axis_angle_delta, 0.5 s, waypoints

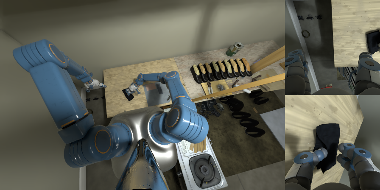R 428 34 48, -23 66 -71, -23 67 70, 21, tips 0 -23 116, 15 21 117, -15 21 117. L 470 304 202, 0 0 -100, 0 -100 0, 115, tips 0 72 116, 15 -71 117, -15 -71 117. Camera 35 -12 946, 35 -8 -93, -21 -98 0

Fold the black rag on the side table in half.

right position: 1.0 -2.8 0.5; rotation: -0.65 -0.51 0.56 5.3; gripper: 2.7; thumb: 0.0 -0.3 0.0; index: 0.0 0.3 0.0; middle: 0.0 0.3 0.0
left position: 0.0 0.0 0.0
